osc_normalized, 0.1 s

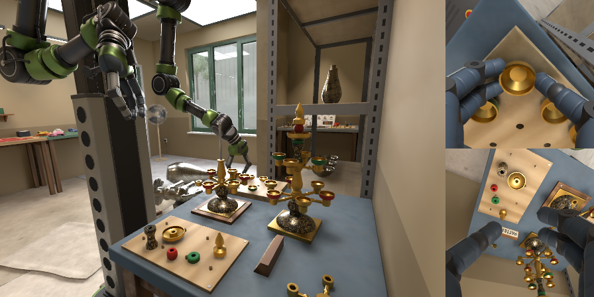R 300 -229 327, 19 10 -98, -49 87 0, 35, tips 0 -26 145, 12 25 146, -12 25 146. L 327 269 35, 0 0 -100, 77 64 0, 27, tips 0 22 145, 12 -22 146, -12 -22 146. Base. Camera 748 -556 333, -51 84 -19, 86 51 -3

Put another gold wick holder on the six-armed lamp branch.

[0.000, 0.000, 0.000, 0.000, 0.000, 0.000, 0.45, 0.000, 0.000, 0.000, 0.000, 0.000, 0.000, 0.000, 0.000, 0.000, 0.000, 0.000, 0.000, 0.000, 0.000, 0.000, 0.81, 0.000, 0.000, 0.000, 0.000, 0.000, 0.000, 0.000, 0.000, 0.000, 0.000, 0.000, 0.000]
